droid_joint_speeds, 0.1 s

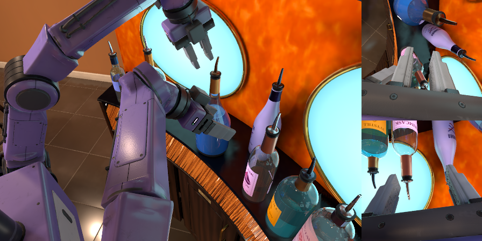R joints 151 10 68 88 -48 -94 104, 523 3 317, 72 -13 -68, 12 99 -6, 74. L joints 160 -12 3 45 44 -114 -48, 555 129 413, 36 2 -93, 93 -10 36, 28. Torso joints 804. Camera 272 -315 717, 31 65 -70, 87 -48 -5

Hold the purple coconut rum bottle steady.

[-0.29, -0.17, -0.19, -0.07, -0.90, 0.54, 0.08, 0.21, -0.14, -0.16, 0.02, 0.08, -0.48, 0.92, -1.36, 0.70, 0.002]
